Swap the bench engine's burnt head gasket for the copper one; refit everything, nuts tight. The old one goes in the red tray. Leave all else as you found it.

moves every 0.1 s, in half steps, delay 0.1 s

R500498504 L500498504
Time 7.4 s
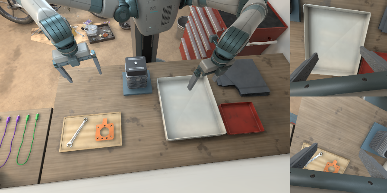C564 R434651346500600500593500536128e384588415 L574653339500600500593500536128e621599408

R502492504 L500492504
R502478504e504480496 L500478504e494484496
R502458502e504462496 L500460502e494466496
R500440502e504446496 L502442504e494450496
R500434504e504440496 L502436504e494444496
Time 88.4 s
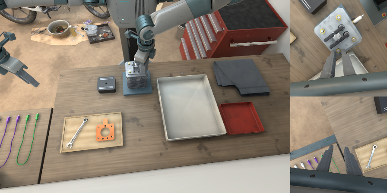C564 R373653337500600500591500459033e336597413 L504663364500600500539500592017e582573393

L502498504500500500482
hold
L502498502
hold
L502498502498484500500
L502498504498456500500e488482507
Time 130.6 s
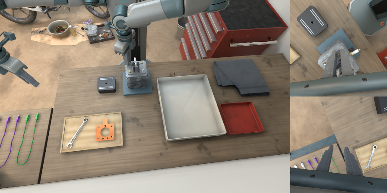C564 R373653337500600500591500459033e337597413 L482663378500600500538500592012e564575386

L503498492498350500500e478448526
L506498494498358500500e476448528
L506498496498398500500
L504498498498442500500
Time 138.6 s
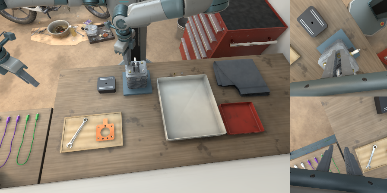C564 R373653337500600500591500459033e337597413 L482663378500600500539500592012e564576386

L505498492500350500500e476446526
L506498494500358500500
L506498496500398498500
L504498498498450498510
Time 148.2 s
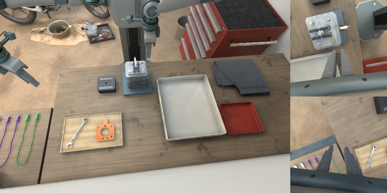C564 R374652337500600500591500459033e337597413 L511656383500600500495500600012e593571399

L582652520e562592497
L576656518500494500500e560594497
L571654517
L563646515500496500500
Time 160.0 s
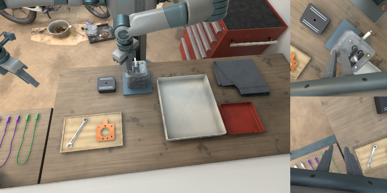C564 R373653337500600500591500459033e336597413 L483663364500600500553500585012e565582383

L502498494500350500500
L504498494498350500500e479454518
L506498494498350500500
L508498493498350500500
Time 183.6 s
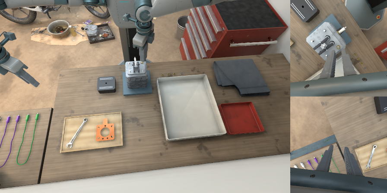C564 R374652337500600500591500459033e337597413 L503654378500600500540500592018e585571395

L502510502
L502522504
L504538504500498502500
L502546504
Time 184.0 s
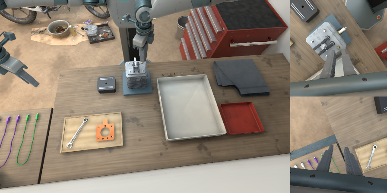C564 R373653337500600500591500459033e336597413 L503656378500600500540500592018e585572394

L502542502
L502530502
hold
hold
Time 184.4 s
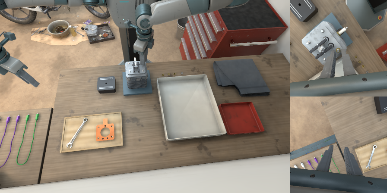C564 R373653337500600500591500459033e337597413 L503663378500600500539500592018e585576392

hold
hold
L502500502500500500482
hold
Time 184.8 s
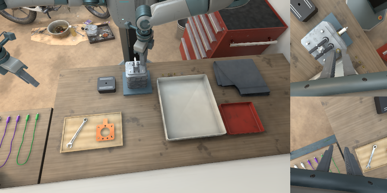C564 R373652337500600500591500459033e336597413 L503663378500600500539500592018e585576392

hold
hold
L502500504500484500500
L502500506500456500500e490482505
L503500508500430500500
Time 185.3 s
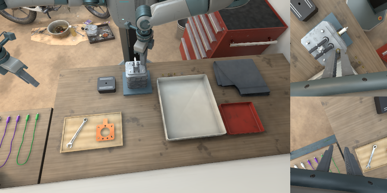C564 R373652337500600500591500459033e337597413 L503663378500600500536500593012e585576392

L503500508500414500500
L503500508500424500500
L502500506500450500500
hold
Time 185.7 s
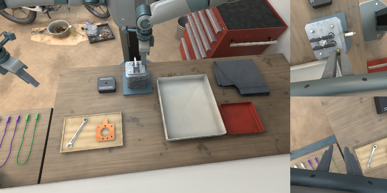C564 R373653337500600500591500459033e336597413 L503663379500600500494500600012e584572394

hold
hold
hold
L500500504500462500500e488484505
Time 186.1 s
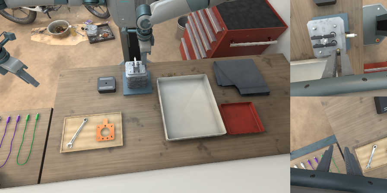C564 R373653337500600500591500459033e336597413 L503663379500600500487500599012e583571394

L500500506500424500500
L499500508500392500500
L497500508500382500500e469456518
L496500506500378500500e465452521
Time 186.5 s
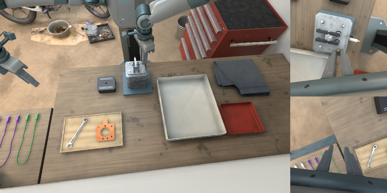C564 R373652337500600500591500459033e336597413 L503663380500600500449500586012e582567396

L494500506500378500500
L494500504500376500500
L494500502500382498500
L496500502500414498500
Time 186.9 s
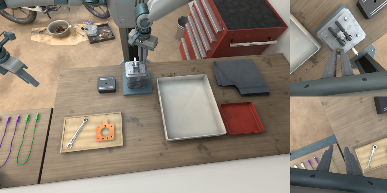C564 R373652337500600500591500459033e337597413 L502663381499600500406499534012e577559400

L500500500498460498510
L504500500498528500506
L508498499498586500500e527536482
L510498499500626500500e538552473
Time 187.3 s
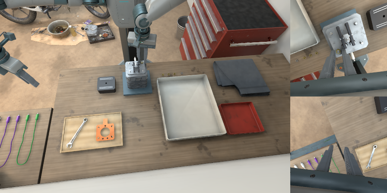C564 R373653337500600500591500459033e337597413 L501664381500600500402500518018e573555401

L512498499500642500500e538558471
L510498497500648500500e536562469
L508498495500648500500e532562470
L505498492500650500500e526564470
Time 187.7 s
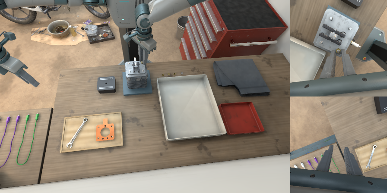C564 R373652337500600500591500459033e337597413 L503663380500600500443500582018e580564398

L503500492500650500500e520560472
L501500492500650500500
L500498494500642500500
L500498496500602500500
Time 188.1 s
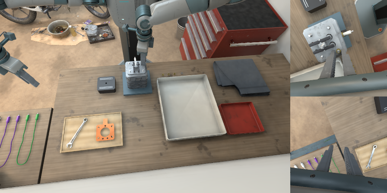C564 R373653337500600500591500459033e336597413 L503663378500600500523500597018e584573393

L502498500500550500482
L502500504500476500500e494490502
L505500508498416500500
L505500510498376500500
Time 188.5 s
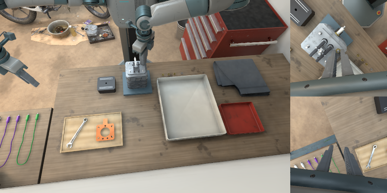C564 R373652337500600500591500459033e336597413 L503663378500600500544500590012e585577391

L503500512500358500500e484450521
L501500512500352500500e476446522
L499500512500350500500e470444524
L497498510500350500500e466444523
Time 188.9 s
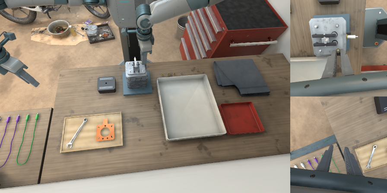C564 R373652337500600500591500459033e337597413 L503663380500600500469500595012e583569395

L495498508500350500500e462444525
L494498506500350500500e456442525
L494498504500358500500
L496498502500396500500
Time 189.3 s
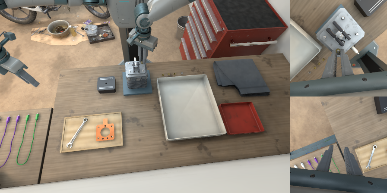C564 R373653337500600500591500459033e337597413 L502663381500600500408500540012e577560399

hold
hold
hold
hold
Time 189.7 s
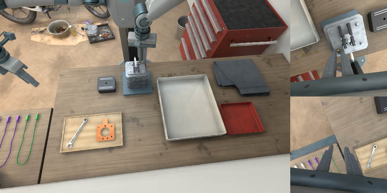C564 R373653337500600500591500459033e337597413 L501663381500600500400500507012e573555402

hold
L506500500500546500510
L508500499500594500506e526540478
L510500497500632500500
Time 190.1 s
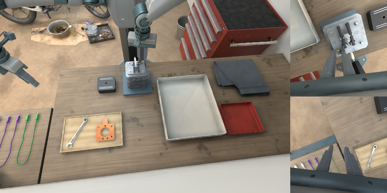C564 R373652337500600500591500459033e337597413 L501663381500600500401500517022e574555402

L510498497498644500500
L510498497498648500500
L508498495498648500500e530560472
L506498494500650500500e524558472
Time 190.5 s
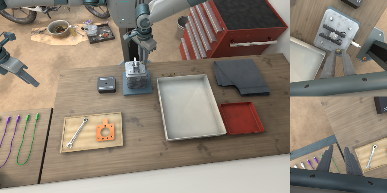C564 R373652337500600500591500459033e337597413 L503663380500600500435500576018e580564397

L503498492500650500500
L501500492500650500500
L500500494500642500500e510552477
L500500496500602500500
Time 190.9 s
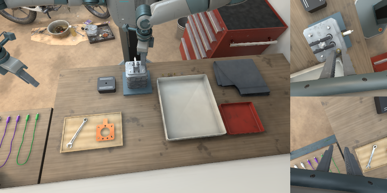C564 R373653337500600500591500459033e336597413 L503663378500600500523500597018e584574393

L500498500500550500482
L502498504500476500500
L503498508498416500500
L503498510498376500500e485458517
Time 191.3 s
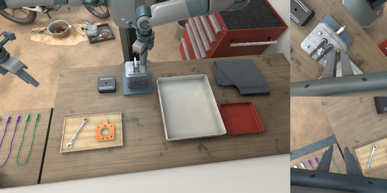C564 R373652337500600500591500459033e336597413 L503663378500600500544500590012e585577392

L501498512500358500500e480448522
L499498512500352500500e476444522
L499498510500350500500e472444522
L497498510500350500500e470444522
